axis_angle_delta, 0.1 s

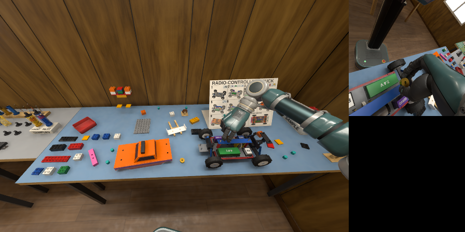R 498 -159 967, -1 3 -100, -78 63 3, 17, tips 15 28 124, 23 59 125, 6 60 125, -10 43 56, -22 42 51. Base. Camera 136 13 1391, 72 16 -67, 21 -98 0

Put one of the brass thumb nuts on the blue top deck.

position: 0.5 1.0 -0.2; rotation: 0.02 -0.05 1.00 9.5; gripper: 0.1; thumb: 0.1 1.2 -0.3; index: -0.1 -0.7 -0.2; middle: 0.0 -0.6 -0.2; ring: 0.0 -0.1 0.0; little: 0.1 -0.1 0.1
base: 0.0 0.0 0.0
